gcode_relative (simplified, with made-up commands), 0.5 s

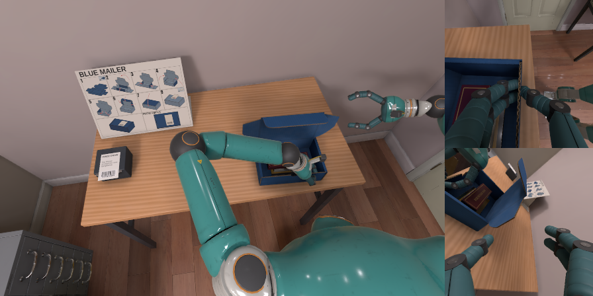R 557 -225 202, 30 89 -34, 61 9 79, 84, tips 0 -51 146, 12 50 147, -12 50 147. L 390 -73 61, 5 -56 -82, -100 0 -6, 0, tips 0 8 144, 12 -6 145, -12 -5 146. Base. Camera 40 252 880, 52 0 -85, -8 -100 -5

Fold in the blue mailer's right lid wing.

T1 G91 G1 X26.9 Y-0.4 Z-24.2 A-1.5 B19.4 C-6.5 S84.2
